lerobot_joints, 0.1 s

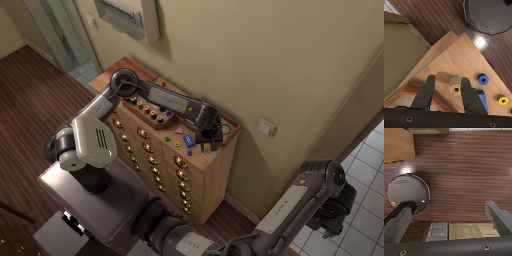R joints 7 140 -15 97 -79 49 92, 348 -531 278, 0 0 -100, 0 -100 0, 110. L joints 114 -8 -115 76 -68 30 -145, 481 -94 89, 0 0 -100, -65 76 0, 37. Torso joints 883. Base. Camera -11 -400 1087, 44 35 -83, 59 -80 -2
{"right_j1.pos": 7.1, "right_j2.pos": 140.5, "right_j3.pos": -14.6, "right_j4.pos": 96.8, "right_j5.pos": -78.5, "right_j6.pos": 48.9, "right_j7.pos": 91.9, "right_grip.pos": 100, "left_j1.pos": 114.4, "left_j2.pos": -7.9, "left_j3.pos": -115.0, "left_j4.pos": 75.9, "left_j5.pos": -67.8, "left_j6.pos": 30.0, "left_j7.pos": -144.9, "left_grip.pos": 34, "t1.pos": 883.0, "forward.pos": 0.0, "left.pos": 0.0, "turn_left.pos": 0.0}

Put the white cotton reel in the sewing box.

{"right_j1.pos": 7.2, "right_j2.pos": 140.5, "right_j3.pos": -14.5, "right_j4.pos": 96.9, "right_j5.pos": -78.5, "right_j6.pos": 48.9, "right_j7.pos": 92.0, "right_grip.pos": 100, "left_j1.pos": 114.4, "left_j2.pos": -7.8, "left_j3.pos": -115.0, "left_j4.pos": 76.0, "left_j5.pos": -67.8, "left_j6.pos": 29.9, "left_j7.pos": -144.9, "left_grip.pos": 34, "t1.pos": 883.0, "forward.pos": -0.8, "left.pos": 0.0, "turn_left.pos": 0.0}
